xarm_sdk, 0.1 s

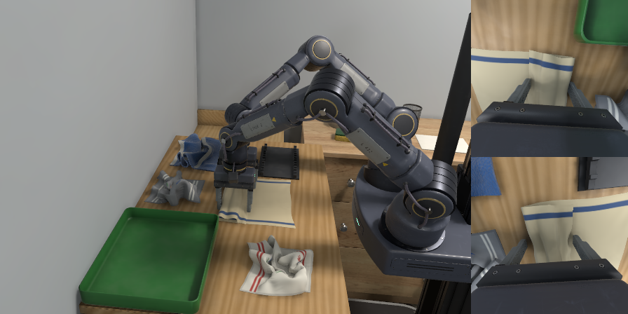R 543 -50 22, 0 0 -100, -100 1 0, 95. L 537 73 16, -1 0 -100, 100 -1 -1, 76. Base. Camera 418 1105 706, 10 -88 -46, -99 -13 2
right.set_servo_cartesian([542.6, -49.5, 21.8, -180.0, 0.0, -90.3])
right.set_gripper_position(731)
left.set_servo_cartesian([537.1, 73.5, 16.2, -179.7, -0.1, 89.4])
left.set_gripper_position(585)
base.move(0.0, 0.0, 0.0)

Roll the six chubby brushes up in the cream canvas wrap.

right.set_servo_cartesian([545.5, -49.8, 32.0, -179.9, 0.0, -90.3])
base.move(0.0, 0.1, 0.0)
